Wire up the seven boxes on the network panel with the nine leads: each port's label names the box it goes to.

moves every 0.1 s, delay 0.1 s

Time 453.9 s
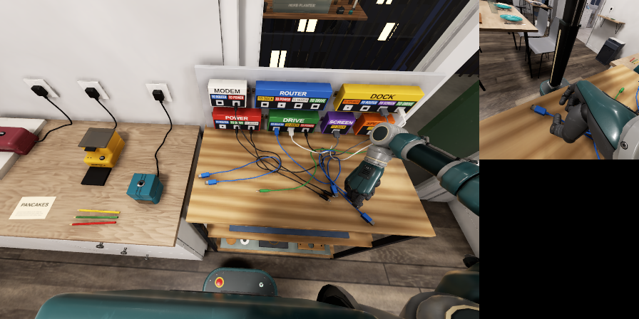C557 R600654306523592467419500442010t518529606i518565607m507543574r490540566l479539559e613578266 E503557

hold
hold
R499491499t500503500i500497500
R499484499t500503499i500498499r500500499
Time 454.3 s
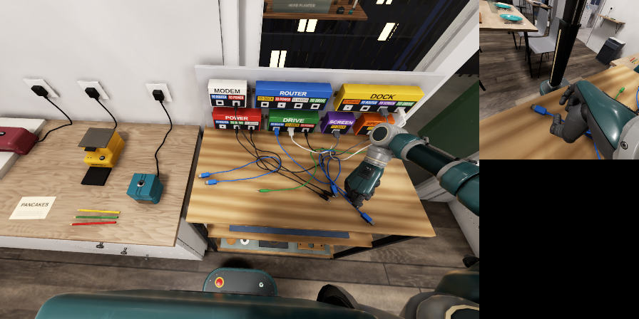C557 R600653306523592467419500442009t518530606i518564607m507543574r490540566l479539559e613577266 E503557

R498488498499500499500t500502500i500499500r500501500
R498498497497501497500t500501499i500498499
R498512498496502497500t500505498i501494498m500500498r500500498l500500498
R498522499497502498500t500499500i500499500m499500500r500499500l500499500
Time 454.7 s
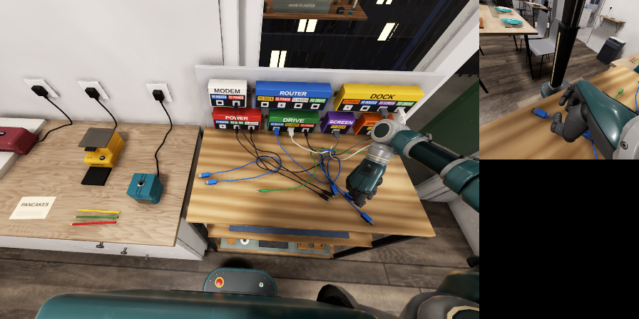C557 R600652305525590464418500443004t518533605i518561606m507543573r490541566l479540559e613577267 E503557

R498522498498501498500t500503499i500497499m500500499r500500499l500500499
R499516498t500498502i500502502m500500502r500500501l500500501
R499510499499500499500
R499506499t500498501
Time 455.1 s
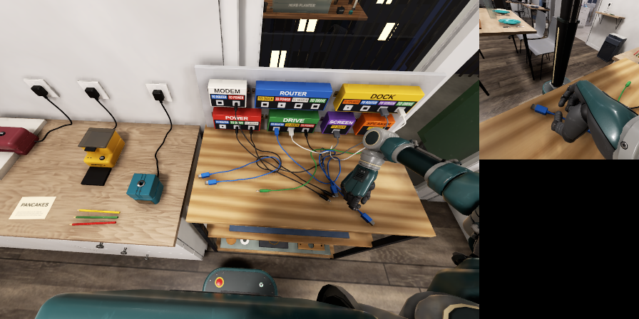C557 R600660305527588461417500444004t518533606i518561608m506543574r490540566l479539559e610582270 E503557

R499503499
R499501499
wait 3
R500500498
R502500496
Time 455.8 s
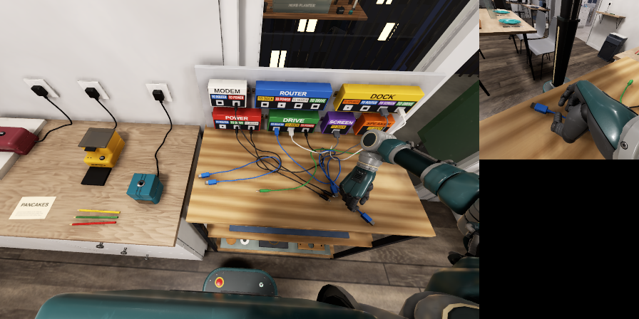C557 R600661305527588461417500444005t518532606i518562608m506543575r490540566l479539559e609582270 E503557

R502500494e502497500
R502500494
R502501495
R501502495
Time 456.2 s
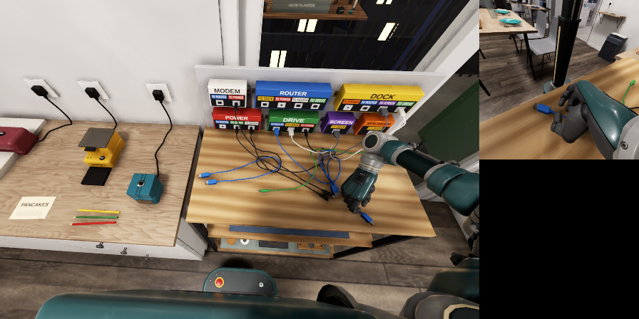C557 R601661303527588461417501444005t518532606i518562608m506543575r490540566l479539559e610581269 E503557

R501502495
R501502496
R502503496
R501503497
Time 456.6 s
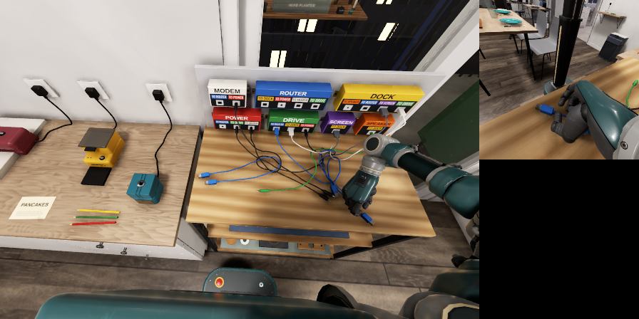C557 R602663301527588461417500444005t518532606i518562608m506543575r490540566l479539559e611581268 E503557

R501503497
R500504497
R500504498500500501500
R499504498
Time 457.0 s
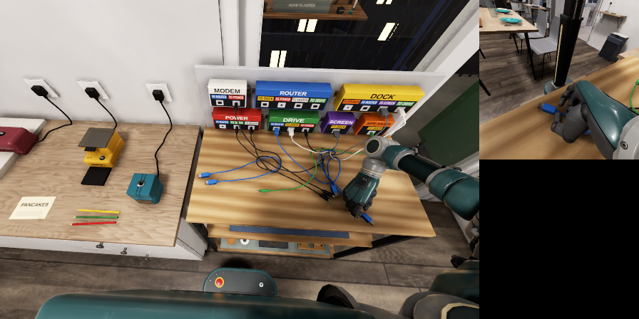C557 R603665300527588461417500444005t518532606i518562608m506543575r490540566l479539559e610582268 E503557

R499504499
R499504499
R499503499
R499502499
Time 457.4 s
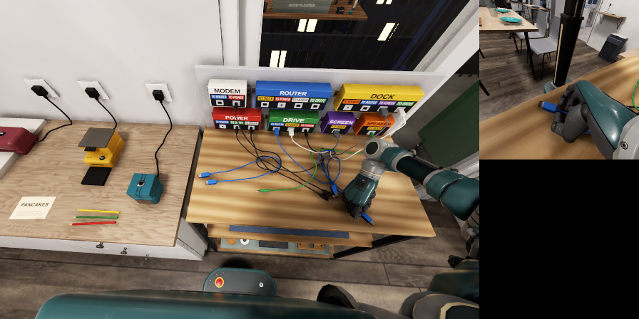C557 R603667300526588461417499444005t518532606i518562608m506543575r490540566l479539559e610583268 E503557

R499502499
R499503499
R499503499
R499499499
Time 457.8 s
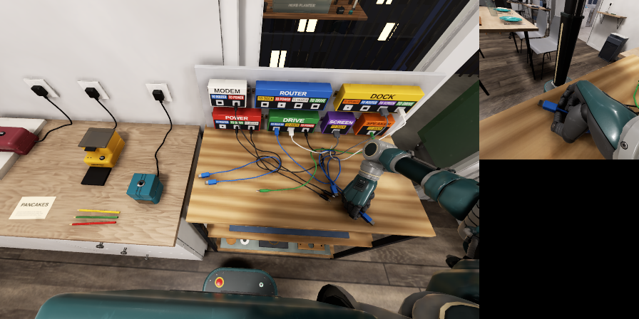C557 R603668300526588461417499444005t518533606i518562608m506543575r490540566l479539559e609584269 E503557

Rt499499501i499500500
hold
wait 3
Rt500501500i500498500
Rt500505500i501495500
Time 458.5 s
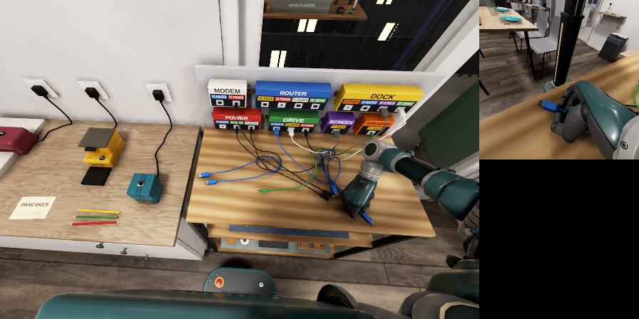C557 R603668300526588461417500444005t518532606i518561608m506543575r490540566l479539559e610584268 E503557

hold
Ri501495500
Rt500503498i501495497m500500499r500500499
Rt501509494i502490493m500500497r500500497l500500497
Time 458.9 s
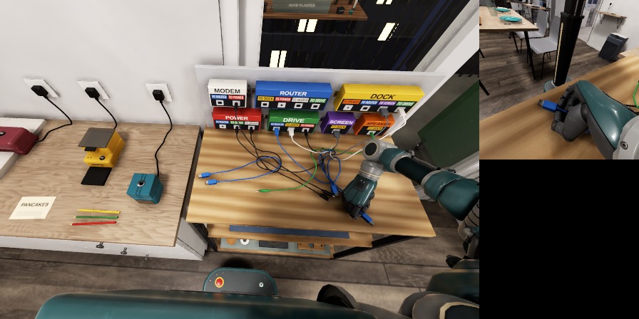C557 R603668300526588461417500444002t518534607i519559609m506543574r490540566l479539559e610583268 E503557

R499501499t502515490i503485489l501500497
Ri503486490m500500497r500500497
Rt501516491i503484490m500500497r500500497l501501498
Rm500500497l500500498
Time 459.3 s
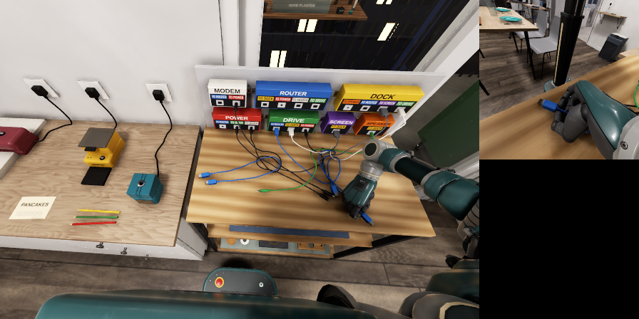C557 R603668300526588461417500444002t518534606i518559608m507543571r490540562l479539556e610584269 E503557

Rm500500497r500500497l500500498
Rm500500497l500500498
Rm500500497r500501497l500501498
hold
Rm500500497r500501498l500501498
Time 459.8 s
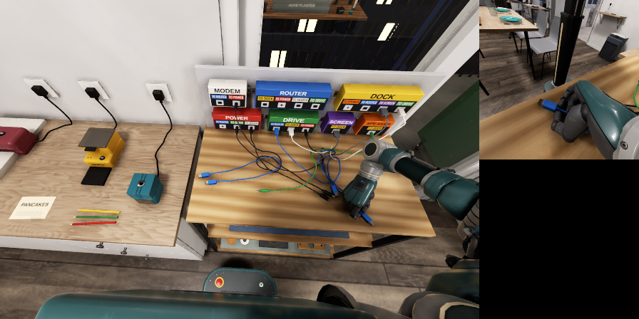C557 R603668300526588461417499444002t518534607i518559608m507543565r490541558l478541552e610584269 E503557

Rt501514492i503487492
Rt500506497i501494497m500501500l501500500
R498499500t500499500i500501500m500500502r500500501l500499501
hold
Rt500498500i500502500l500500501
Rt500497500i500502500
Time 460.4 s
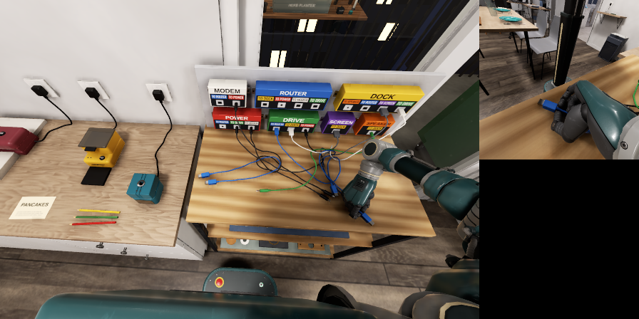C557 R603668301526588461417499444003t518534606i518559608m507543566r490541558l478540553e609584269 E503557

hold
Rt499502500i500498500m500500508r500499508l501499507
Rt499505500i500495500
Ri501494500l500499505
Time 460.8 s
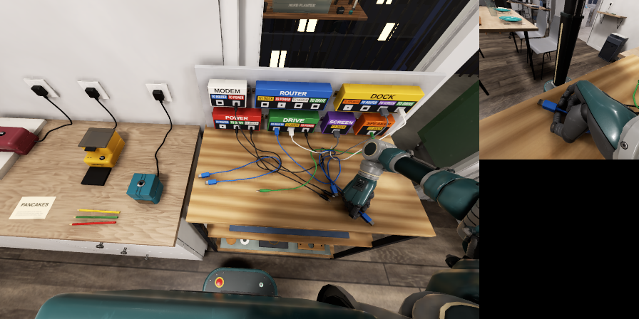C557 R603668301526588461417500444005t518532606i518560608m507543568r491540560l479540555e609584269 E503557

Rt500504500i501494500
Rt500499500i500498499
Rt501505496i501494495m500500499r500501498l500500498
R499500499t502512493i503488492m500500497r500500497l501500497
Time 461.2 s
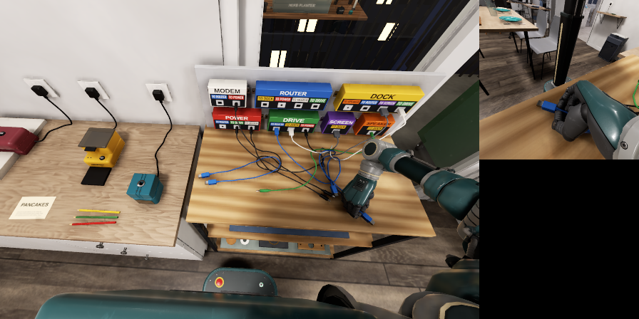C557 R603668301526588461417500444000t517535607i519554608m507543574r490540566l479539560e609584269 E503557

R499501499t502514492i503487492
R499501499t501508496i502492496m500500497r500500497l501501497
R499501499t500506498i501494498m500500497r500500497
Rm500500497l500500498
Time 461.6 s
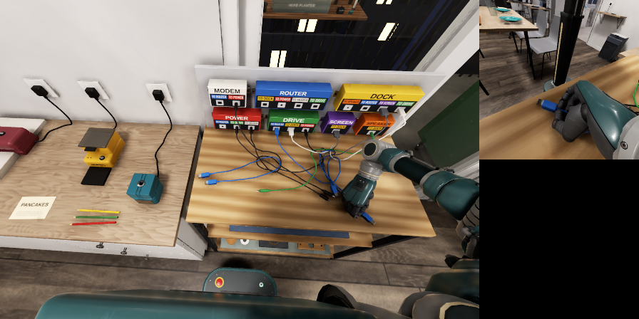C557 R603668301526588461417500444000t518537605i522553607m507543570r491540562l479540556e609584269 E503557

Rt501507497i499493496m500500497r500500497l500500498
Rt501510495i501490494m500500497l500500498
Rt501511494i502489493m500500497r499501497l500501498
Rt501513493i501488492m500500497l500501498
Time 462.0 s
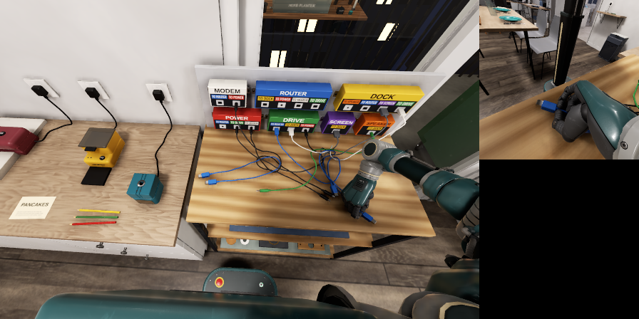C557 R603668301526588461417500444000t518537605i521553608m507543566r491540559l479540553e609584269 E503557

Rt502514492i502487491m500501498
Ri503486491r500501499l500501499
Rm500501499
R506497501r500501499l500501499
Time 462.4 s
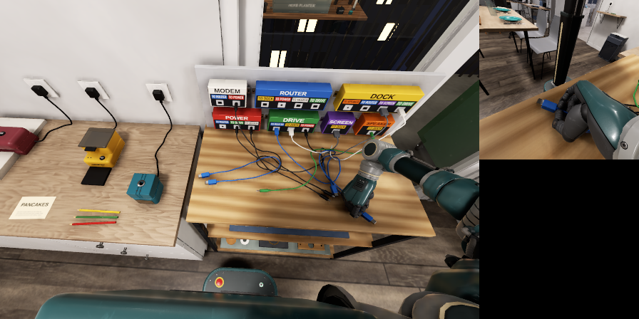C557 R603668301526588461417500444000t518537605i519552607m507544563r490541557l478541552e609584269 E503557

R514492503
R521482506500503500500t501512494i502489493r500501499
R525475509501505500500t501507497i501493496
R521476509501510500500r500501499
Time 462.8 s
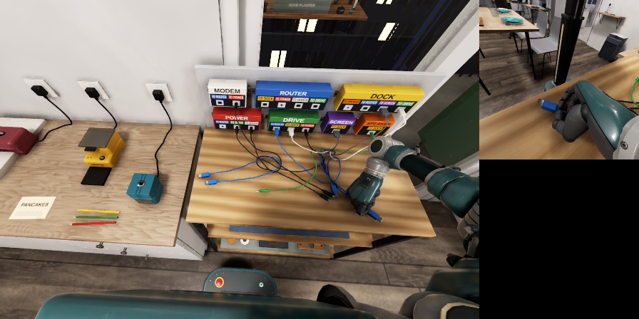C557 R608664302525588461416500445000t518537605i519552607m507545563r490542556l478542551e610582269 E503557

R513482507500515500500
R507487505500518500500
R505489504501519500500
R504490504501519499500
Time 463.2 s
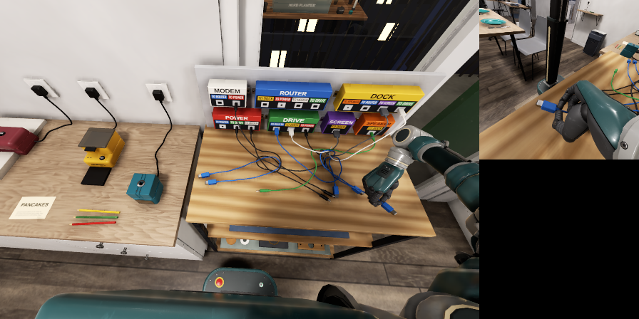C557 R615656306515589457406500467000t517537606i519552608m507545563r490543555l478542551e611579268 E503557

R504491504501519499500
R503491504501518500500
R503490503501518500500
R503490503501519500500
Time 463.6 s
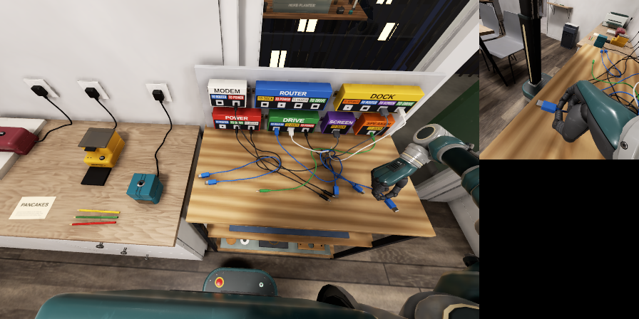C557 R617652308503590456400500495000t517537606i519552608m507545563r490543555l478542551e613578265 E503557

R502490503501519500500
R501490503501518500500e506493492
R501490504501518500500
R501490504501519500500
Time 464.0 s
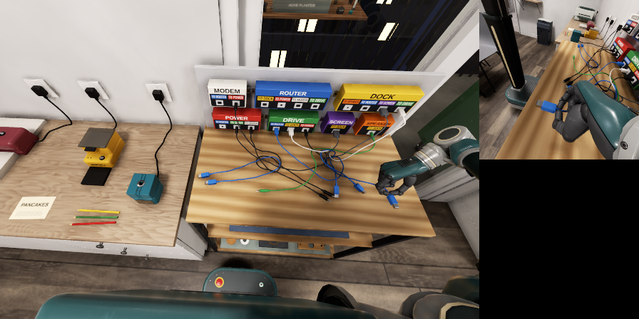C557 R618648310490590458403500523000t517537606i519552608m507545563r490543555l478542551e616575260 E503557

R501491503501519500500
R500490504501519500500
R500490504500519500500
R500490504500519499500
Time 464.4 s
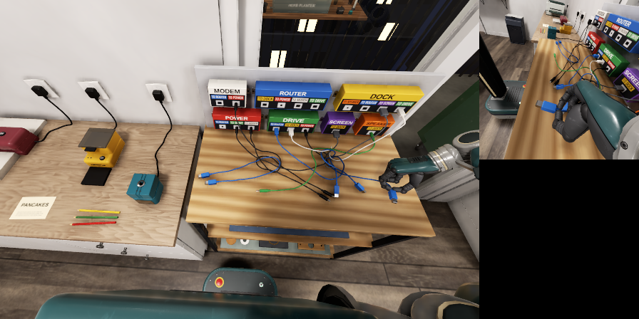C557 R618644313479590463413500550000t517537606i519552608m507545563r490543555l478542551e619572253 E503557

R500491504501518499500
R499490504501518500500
R498491503501519500500
R498491504501519499500
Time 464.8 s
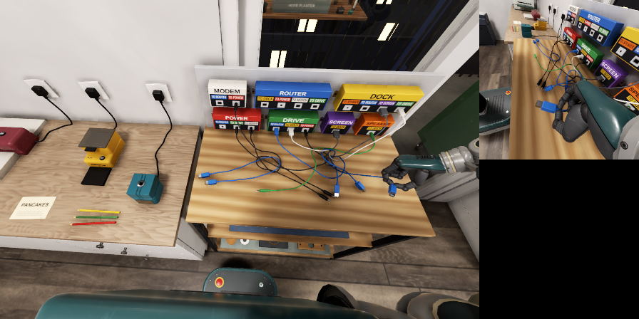C557 R618641315470591471430500572000t517537606i519552608m507545563r490543555l478542551e621567244 E503557

R498491504501519499500
R498491504501519500500
R498491504501519500500
R498491505500519499500
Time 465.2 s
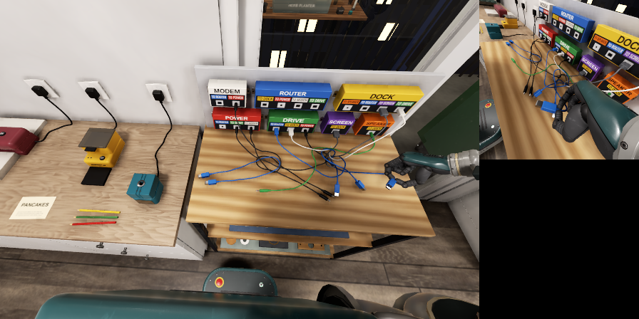C557 R618637318464591481453500588000t517537606i519552608m507545563r490543555l478542551e623560237 E503557

R497491505500518499500
R497492505501518499500
R497492505501519499500
R497492505500519499500
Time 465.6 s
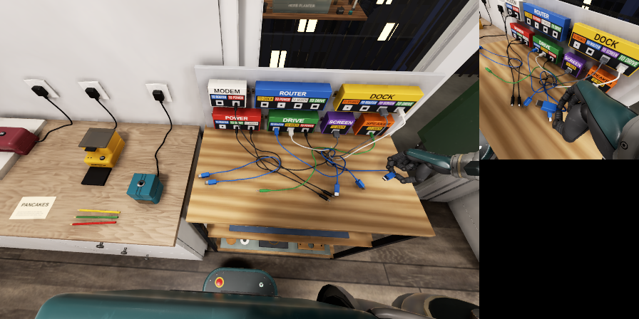C557 R617634321461592491476500597000t517537606i519552608m507545563r490543555l478542551e623555232 E503557

R497492505500519500500
R496492505500519500500
R496493505500519499500
R496493505500519499500
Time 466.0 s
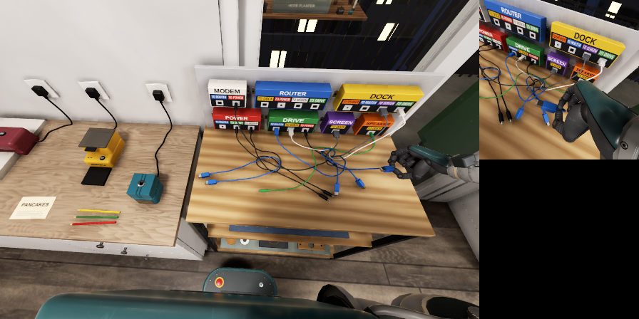C557 R616631324461592503508500600000t517537606i519552608m507545563r490543555l478542551e623547227 E503557

R496493506500519499500e499493495
R496494506500517499500e499492500
R496494505500515499500e499491503
R496495504499515500500e500496501
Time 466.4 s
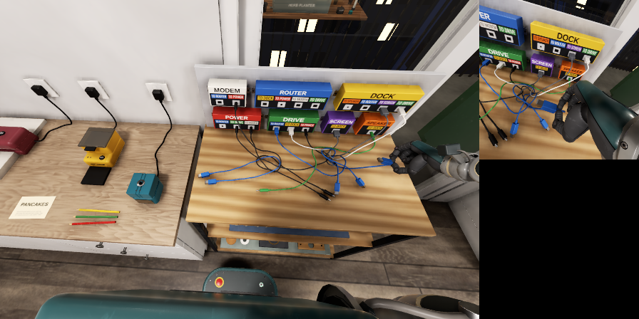C557 R615628327465593513534499594000t517537606i519552608m507545563r490543555l478542551e622542226 E503557

R495495505500515500500
R496495506500516499500
R496496506500517499500
R496495508500518499500
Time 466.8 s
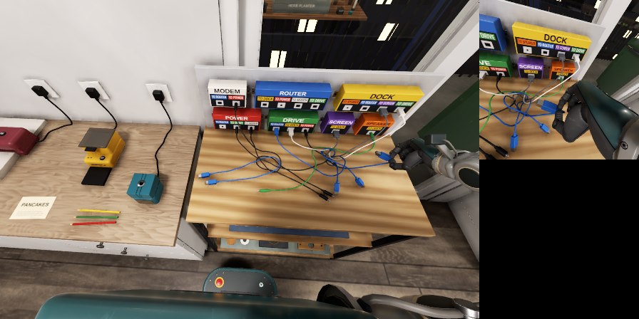C557 R614627330469593520554500584000t517537606i519552608m507545563r490543555l478542551e623545226 E503557

R495494508500519499500
R495494508500520500500
R496495508500519500500
R496496508500519499500
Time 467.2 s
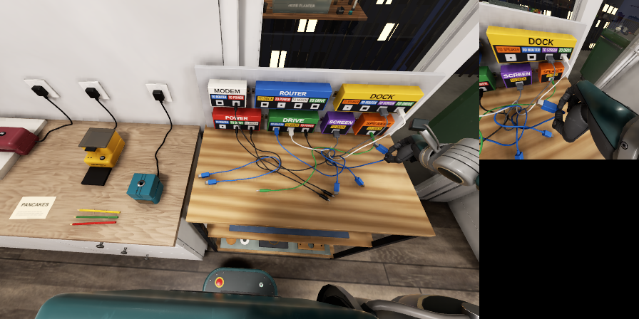C557 R613624334476593528576499566000t517537606i519552608m507545563r490543555l478542551e623550230 E503557

R495496508499519499500
R495497508499519500500
R495497508500518500500
R496497508499518499500
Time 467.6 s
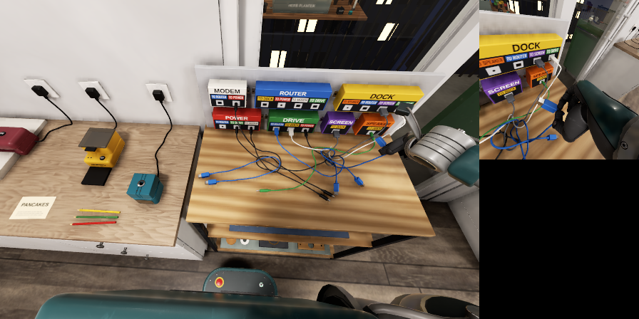C557 R612623339485593533591500542000t517537606i519552608m507545563r490543555l478542551e623560237 E503557

R496498508499519499500
R496499509499519500500
R496499509499519500500
R497498510499519499500
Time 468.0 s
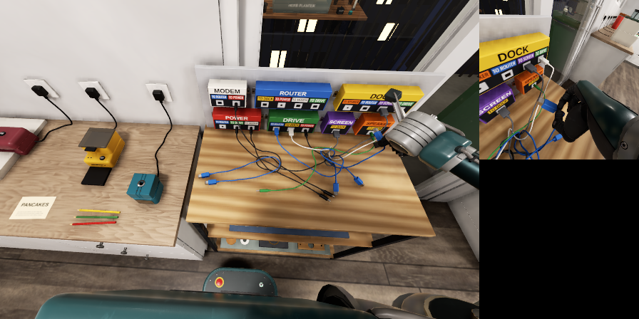C557 R611623343495593535599500515000t517537606i519552608m507545563r490543555l478542551e620571248 E503557

R497499510500518499500
R497500511500517500500
R497501514499515500500
R498502518499511500500
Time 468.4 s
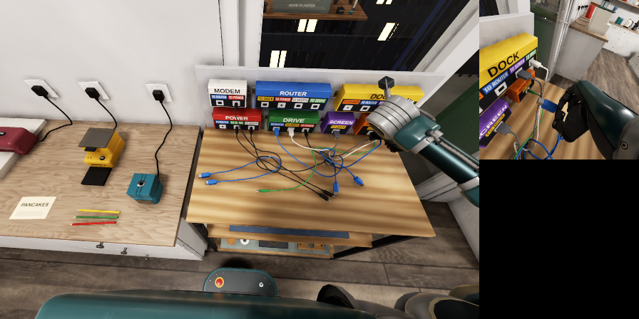C557 R611623348504594535599500488000t517537606i519552608m507545563r490543555l478542551e615580260 E503557

R499502520500506500500
R501501518
R501501512e495500511
R500500507
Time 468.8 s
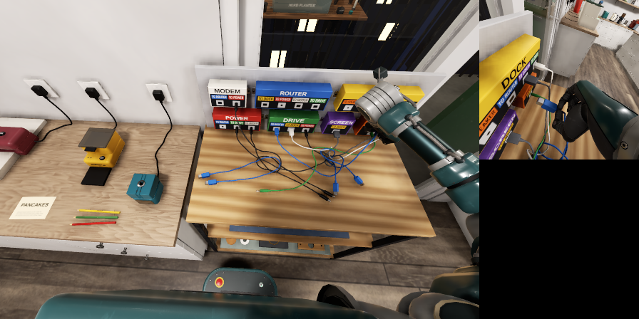C557 R611624356507594534598500480000t517537606i519552608m507545563r490543555l478542551e611582267 E503557

R499499504
hold
R499499500
hold
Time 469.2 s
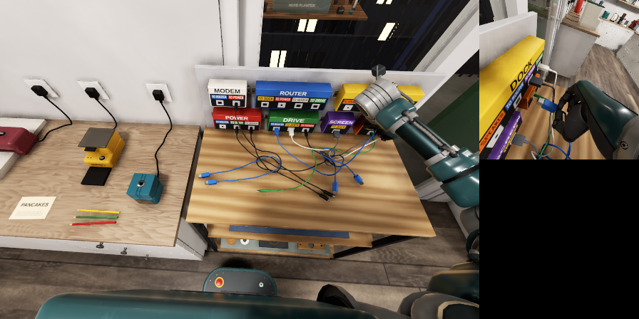C557 R612624358507594534598500480000t517537606i519552608m507545563r490543555l478542551e610582268 E503557

hold
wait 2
R498499505497498500500
R498500512495496500500
R497501514493495500500
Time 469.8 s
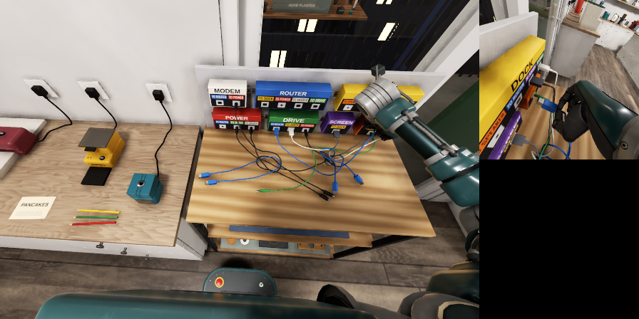C557 R611624359507594532598500481000t517537606i519552608m507545563r490543555l478542551e610582270 E503557

R497501513493495500500
R498500509495497500500
R499499504
R499499501
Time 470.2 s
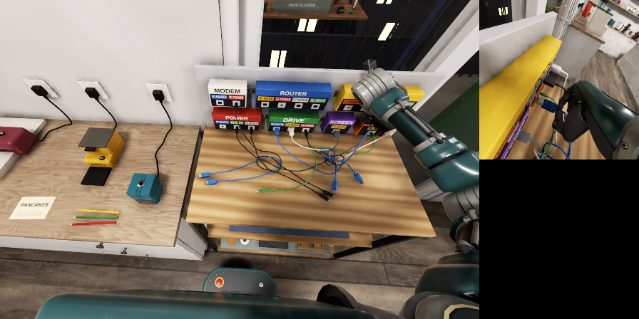C557 R611625364504597524599499488000t517537606i519552608m507545563r490543555l478542551e606582275 E503557

R499499500
hold
hold
R499499500
R499499501500500501500
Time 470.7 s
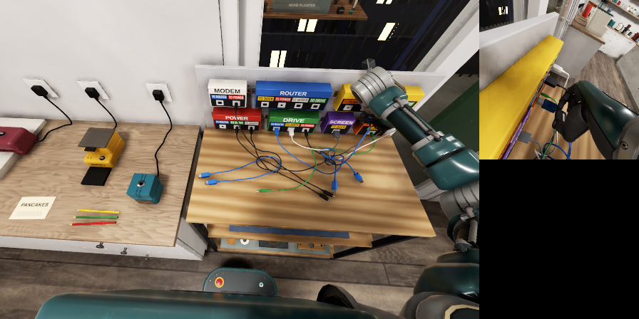C557 R611625365504597523599498488000t517537606i519552608m507545563r490543555l478542551e606582276 E503557

R499499502500500502500
R499499502
R499498502
R499498501
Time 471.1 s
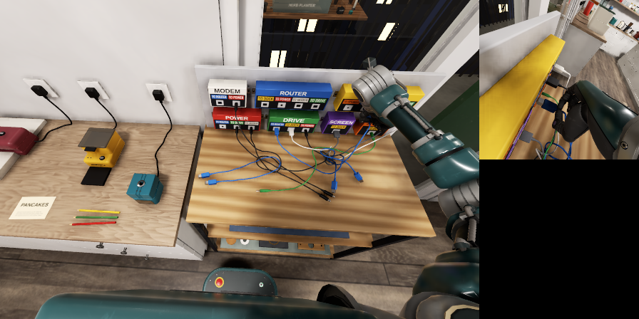C557 R611625366503597523599500488000t517537606i519552608m507545563r490543555l478542551e605582277 E503557

R499499501t501508496
R499499499t502509495i502491494
hold
hold
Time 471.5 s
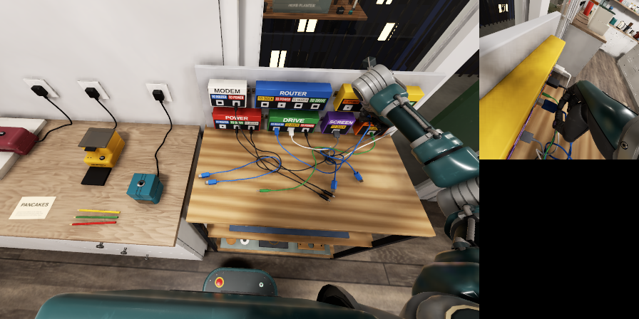C557 R611625366503597523599500488000t517537606i519552608m507545563r490543555l478542551e605582277 E503557

hold
hold
hold
Rt501507497i501493496
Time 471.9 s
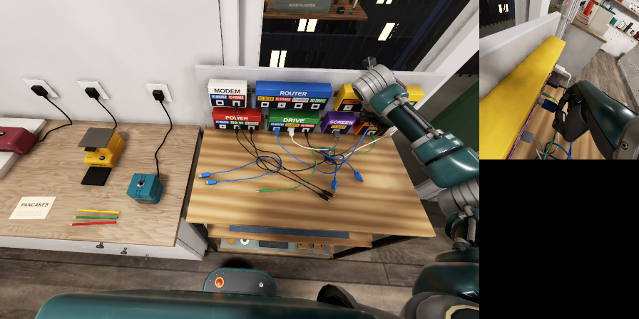C557 R611625366503597523599500488000t517537606i519552608m507545563r490543555l478542551e605582277 E503557

hold
R499499501
hold
R499499501
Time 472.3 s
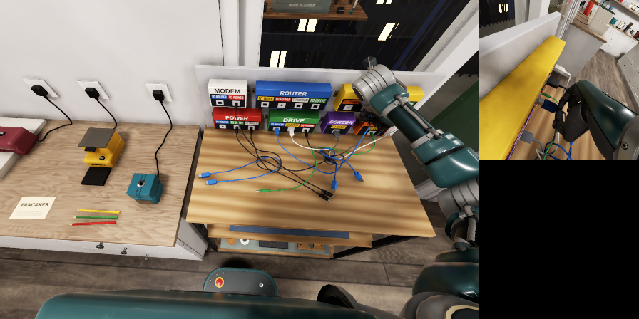C557 R611625367503597523599500487000t517537606i519552608m507545563r490543555l478542551e605582278 E503557

hold
Rt502508496i502492495
Rt502510495i502490494
R498499500502500500500t502512494i502488492
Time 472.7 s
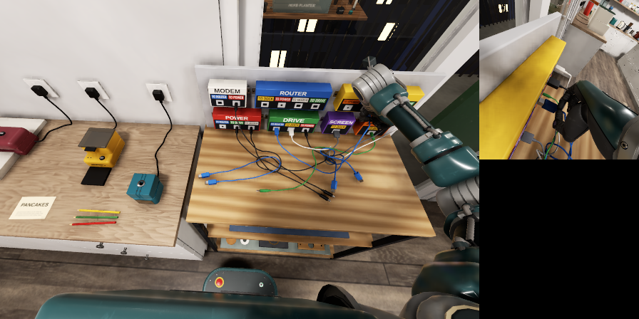C557 R611625367503597523599500487000t517537606i521552608m507545563r490543555l478542551e605582278 E503557

R498497501506500499500t502513493i501487491
R498496501508500499500t502515492i502486490
R499495501509500499500t503516491i503485489
R499496501508500499500
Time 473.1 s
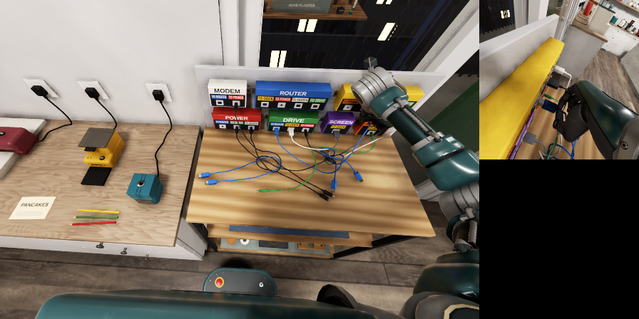C557 R611624367504595530599500487000t516538606i519552608m507545563r490543555l478542551e606583276 E503557

R498496501505500500500
R498497502503500500500
R498497502
hold
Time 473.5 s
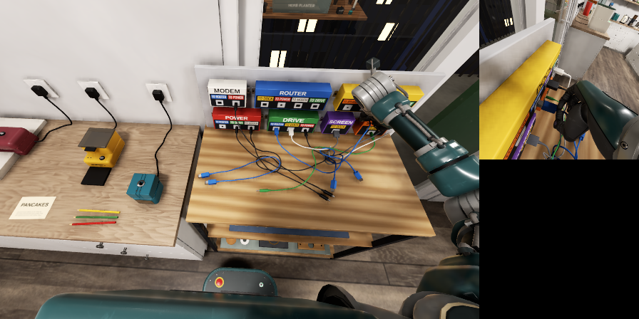C557 R611624368504593537599500487000t515538606i519552608m507545563r490543555l478542551e607583274 E503557

hold
R498496501501499494500
R497496500500499488500
R497497500500500485500
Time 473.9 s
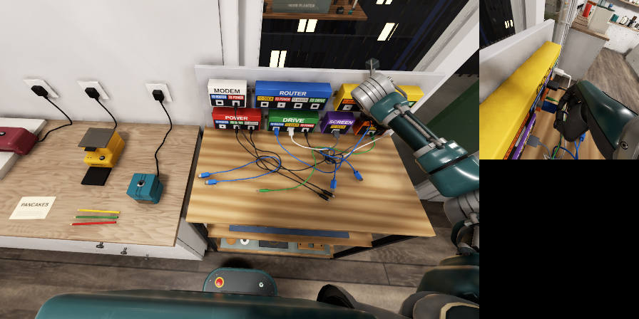C557 R611624368510592537599495488000t515538606i519552608m507545563r490543555l478542551e606584274 E503557

R497497500500500485500
R497497500500500485500
R498498501499500486500
R498498502500500491500
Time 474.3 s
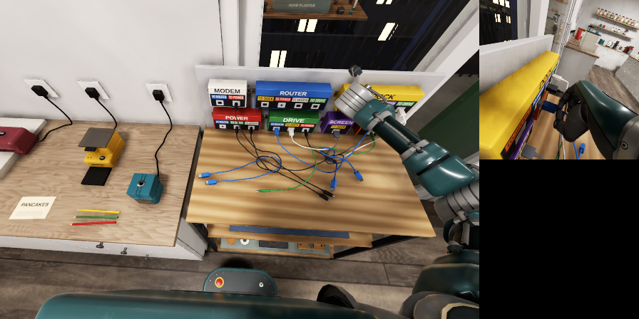C557 R612623367529589535596473488000t516538607i519552608m507545563r490543555l478542551e604585277 E503557

R498498502
R499498502500500499500
hold
hold
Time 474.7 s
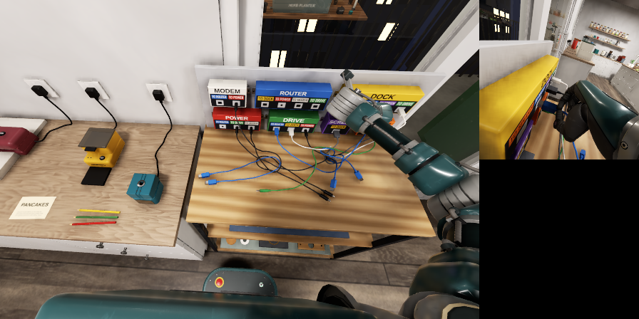C557 R612623368534587534594468488000t515538607i519552608m507545563r490543555l478542551e603586278 E503557

hold
R498497502501500500500
R498496504501501500500
R498495505501502500500
R497496506501502500500
